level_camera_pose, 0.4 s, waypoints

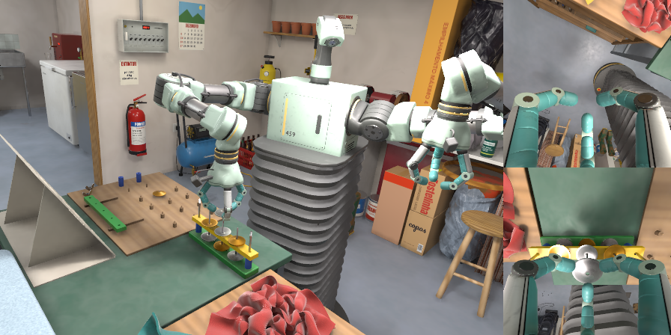R -39 463 842, 0 100 0, -23 0 97, 39, tips 0 -27 133, 24 14 133, -23 15 133. L 423 292 726, 0 100 0, -99 0 -11, 31, tips 0 23 132, 20 -12 133, -20 -12 133. Base. Camera 1410, 3 36 93, 100 -8 0
R490616461500600500477500597039t500500500i500500500m500500500 L606573432500600500401500489031t500500500i500500500m500500500 B500500500

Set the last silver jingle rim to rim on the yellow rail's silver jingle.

R490622461500600500477500597024t500506498i495495497m505496497 L606573432500600501401500489031t500501500i500500499m500500499 B500501500
